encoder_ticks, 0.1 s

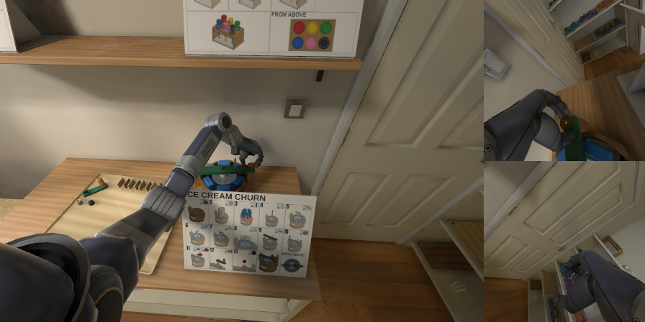R joints 101 74 -53 140 55 -94 36, 352 -400 1278, 26 -33 -91, 89 -29 36, 41, tips 15 19 125, 21 75 126, 4 74 125, -12 74 122, -27 77 110. L joints 16 57 -31 50 54 -77 -49, 649 138 1047, -1 0 -100, -55 83 1, 28, tips 14 -24 124, 23 -68 126, 6 -67 126, -9 -42 56, -22 -41 51. Torso joints 732. Base. Camera 113 21 1598, 69 20 -69, 28 -96 0
3192,2895,1449,3642,2674,980,2461,41,15,19,125,21,75,126,4,74,125,-12,74,122,-27,77,110,2230,2701,1700,2615,2657,1166,1488,28,14,-24,124,23,-68,126,6,-67,126,-9,-42,56,-22,-41,51,732,0,0,2048

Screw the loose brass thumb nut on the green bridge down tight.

3190,2895,1447,3641,2671,981,2461,41,15,18,125,20,74,126,4,74,125,-12,75,122,-27,77,110,2236,2624,1681,2766,2471,1224,1835,35,14,-22,124,23,-71,126,6,-72,126,-10,-41,60,-22,-40,54,732,0,0,2048
